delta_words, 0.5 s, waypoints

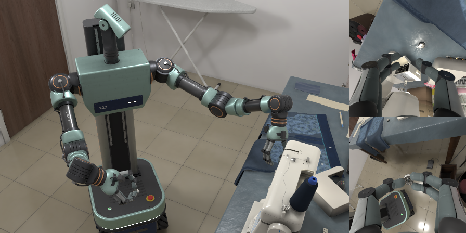R -146 1003 921, 72 66 22, -11 42 -90, 11, tips 0 -14 129, 12 13 131, -12 15 131. L 403 1017 1092, -4 90 -43, 94 19 30, 32, tips 0 26 145, 12 -24 147, -12 -24 147. Camera 1131, 0 59 81, 100 0 0

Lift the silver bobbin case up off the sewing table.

R near 1 tipleft 1 close 11t500503498i500497498m500497498 L right 34 down 33 away 5 tipaway 5 ccw 4 tipright 2 open 1t500500500i500499500m500500500
